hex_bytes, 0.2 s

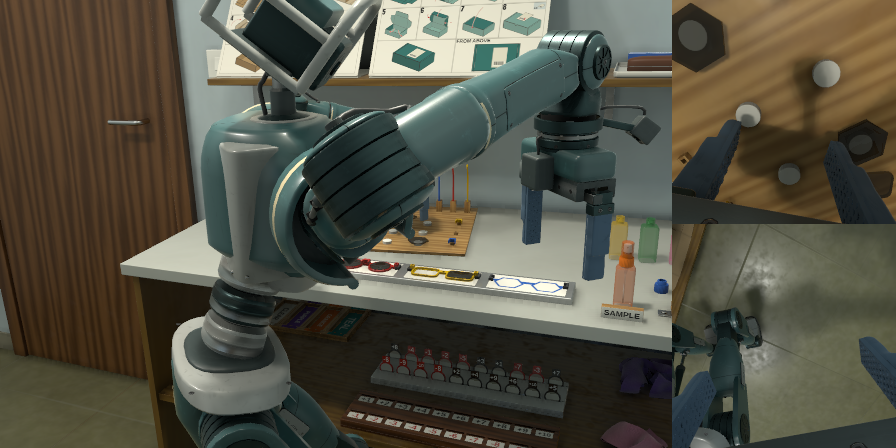R 241 278 720, 0 100 0, 27 0 -96, 110. L 173 506 1618, 3 100 3, -53 -1 85, 64. Base. Camera 1365, -1 31 95, 100 5 0

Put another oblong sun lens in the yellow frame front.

800800800800800800000724A0285480A7E365D69F800800800
